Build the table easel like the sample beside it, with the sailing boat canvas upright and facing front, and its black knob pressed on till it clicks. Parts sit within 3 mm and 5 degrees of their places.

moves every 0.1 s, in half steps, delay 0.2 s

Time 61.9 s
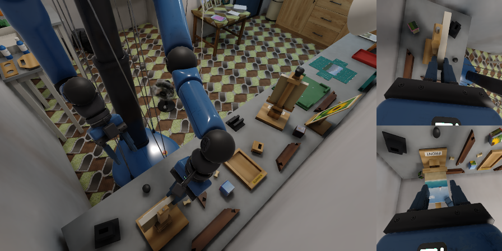C552 R457635322543581461566501575052e386627397 L494639292456587478437487576015e498588382

R498550511500510500508
R498572517500512500500
R496586519500512498510
R496592519500512498500
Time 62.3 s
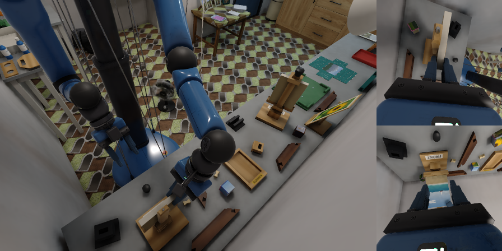C552 R457645324541582459571500571052e381627402 L494640292456587478437487576032e498588382

R498594519498512500500 L500496502
R498594519498512500500 L507484504
R500594516500510500500 L516472509501500498507
R503590512500510500500 L531464519501502496500
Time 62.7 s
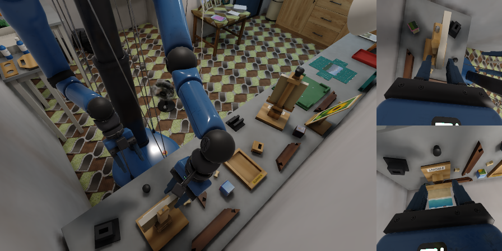C552 R456666328537581454577501564062e374626407 L495639292456587478436487576038e499588382

R504586507500510500500 L545468533501504494516
R506580499500510498500 L560498548503514485500
R510574491500510498500 L570532562505524478510
R511556487500508500500 L571550568507526476500
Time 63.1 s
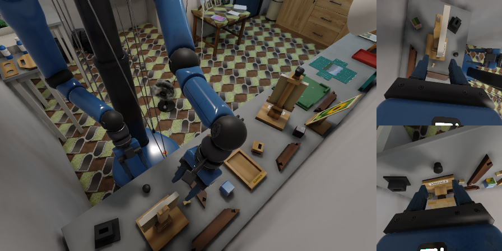C552 R457686330534581452582500557062e374626406 L504634299461590481440490579054e502591385

R509538488500506500500 L571554568507526476507
R506518492 L574556569507526476500
R501504498 L572556570505526476506
L571554568505526476500
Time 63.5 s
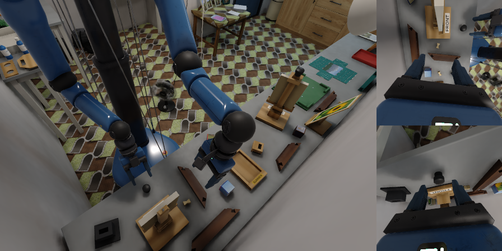C552 R459695327531581450585500553062e378627402 L521645315475597492456496590068e504598392

L571554568505526476506
L573552567502524475500
L575550567500524475500
L575548567501526477500
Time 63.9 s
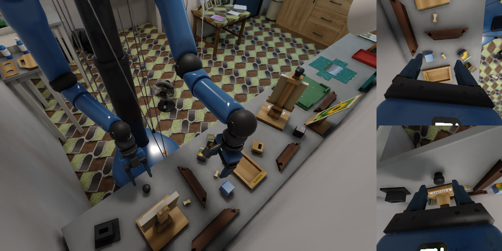C552 R459695327532581450584500554062e379627402 L537658330493600498474500596080e505606402

L575546569503526477500
L574544569500526475500
L574542569498526476500
L575540569498524476500
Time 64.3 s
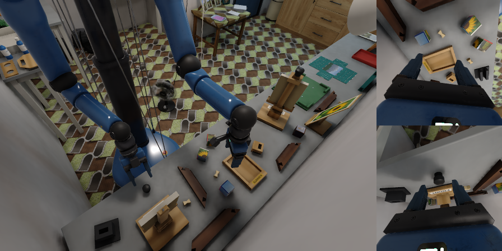C552 R459695327532581450584500554062e379627402 L554668345510599498494502600080e504613413

L575538569498524476500
L572536563499524478500
L567532560497524480500
L565532557497522480500
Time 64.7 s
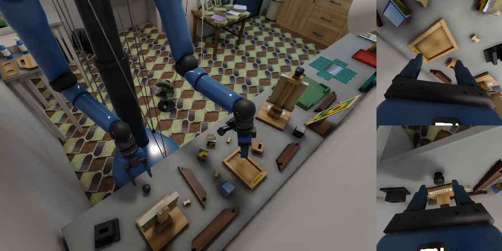C552 R459695327532581450584500554062e379627403 L570677360526596494513503599080e503619425

L564532553497522480500
L563532549495522481500
L560534546495522481500
L547534532499516486500
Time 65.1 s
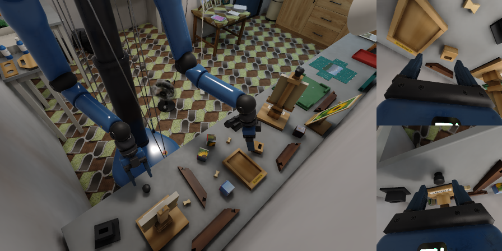C552 R459695327532581450584500554062e379627402 L583683371537592487529502596080e502621431

L531528519501508494500
L516516507
hold
hold
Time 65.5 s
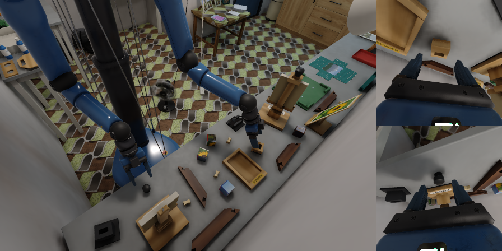C552 R459695327532581450584500554062e379627402 L592690377543589482539500592080e504621434

L500498500
R500502500 L502500500
R503512493 L507512496501500498500
R508526482 L513528493
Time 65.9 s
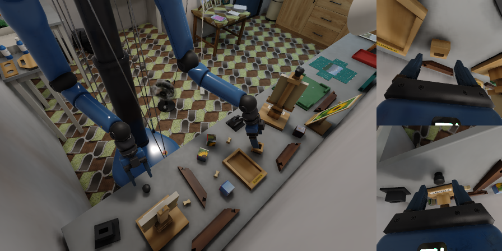C552 R459695327532581450584500554062e379627402 L592690377543588482539500592080e504621434

R513538475502500501500 L518542490
R516544472502500501460 L524548488500498500460
R515536478500500500460 L521540491500498500460
R509522488500500500460 L513526495500500500460
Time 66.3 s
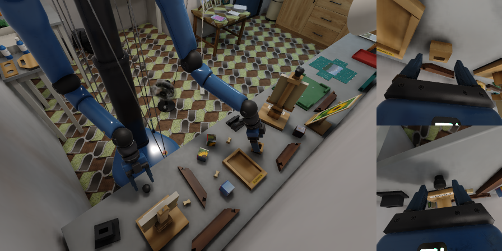C552 R461701323531581451584500554062e383627400 L596697375544588483538499592080e508619431

R503510495 L504510501500500500460
R498502500500500500460 L499500502500500500460
R498498500500500500464 L498498500500500500490
R498498500 L500498500500500500490
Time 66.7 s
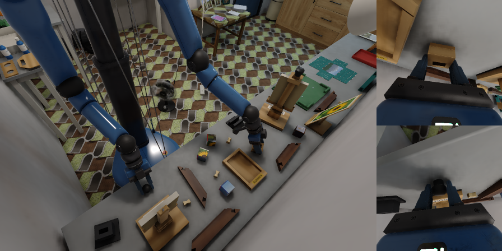C552 R463706320531581451584500554032e388627396 L598702375544588483538499593053e514615427

L500500500500500500490
hold
hold
hold
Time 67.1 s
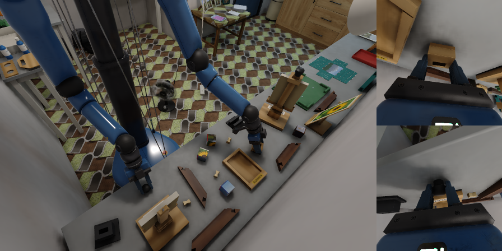C552 R463706320531581451584500554032e387627396 L598702374544588483538499593053e514615427

hold
L500498500
hold
hold
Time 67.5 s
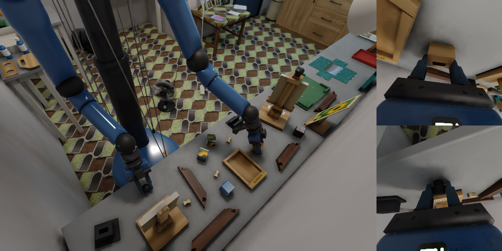C552 R463706320531581451584500554032e387627396 L598702374544588483538499593053e514615427

R500484500 L500482500
R500466500498500500500 L498462499
R501442496492498502500 L483442490498500500500
R504420491486496503500 L468426479498502500500
R510408483484496504500 L451424466500504502500
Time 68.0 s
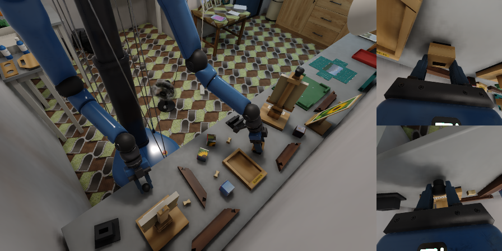C552 R463701320531581450584501554032e385627397 L598697374544588483538499593053e510618429

R515410476482496504500 L440430452500506502500
R519410469481496505500 L434436445501508504500
R523410466481496505500 L434440444501510504500
R526412463482496502500 L432444444501510504500
